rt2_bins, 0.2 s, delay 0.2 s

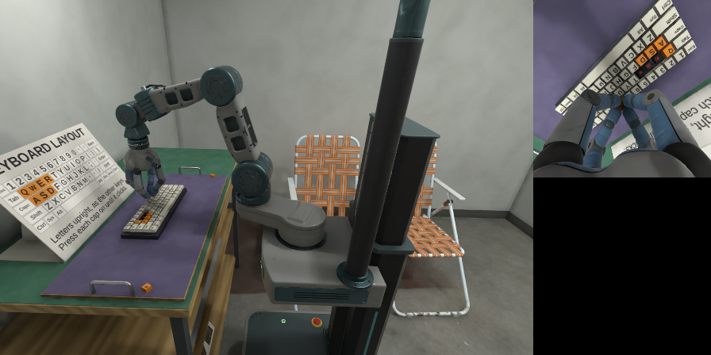R 568 -116 82, 1 -1 -100, 100 5 0, 11, tips 0 -16 157, 15 0 157, 0 15 157, -15 0 157. Base. Camera 161 675 529, 1 -90 -43, -100 -2 2

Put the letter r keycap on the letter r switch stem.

0 125 140 125 129 127 125 255 128 128 128 128 128 128 128 128 128 128 128 128 128 128 128
